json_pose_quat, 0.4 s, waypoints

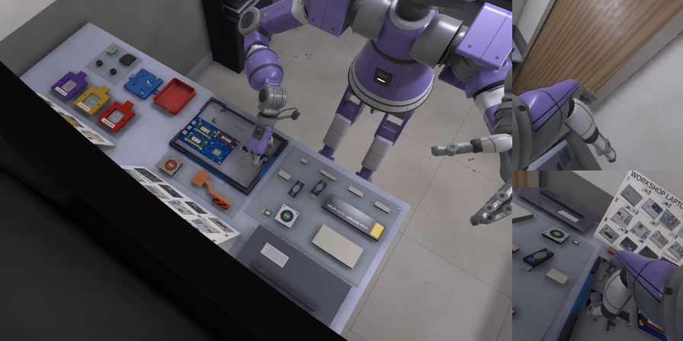R 392 -199 37, 2 12 -99, 100 1 2, 15, tips 17 26 107, 17 67 108, 7 44 67, -10 41 60. L 486 247 576, 79 -56 -24, -56 -82 5, 96, tips 15 12 123, 21 -106 124, 4 -106 125, -13 -107 122. Base. Camera 848 133 1089, -35 -28 -90, -58 81 -3
{"right": {"position": [0.392, -0.199, 0.037], "rotation": [0.038, -0.702, -0.710, -0.049], "gripper": 0.015, "thumb": [0.017, 0.026, 0.107], "index": [0.017, 0.067, 0.108], "middle": [0.007, 0.044, 0.067], "ring": [-0.010, 0.041, 0.060]}, "left": {"position": [0.486, 0.247, 0.576], "rotation": [0.199, 0.757, -0.219, 0.582], "gripper": 0.096, "thumb": [0.015, 0.012, 0.123], "index": [0.021, -0.106, 0.124], "middle": [0.004, -0.106, 0.125], "ring": [-0.013, -0.107, 0.122]}, "base": [0.000, 0.000, 0.000]}

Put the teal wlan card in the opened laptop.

{"right": {"position": [0.457, -0.152, 0.060], "rotation": [0.113, -0.678, -0.717, -0.111], "gripper": 0.018, "thumb": [0.017, 0.024, 0.107], "index": [0.017, 0.070, 0.107], "middle": [0.007, 0.044, 0.073], "ring": [-0.010, 0.041, 0.066]}}
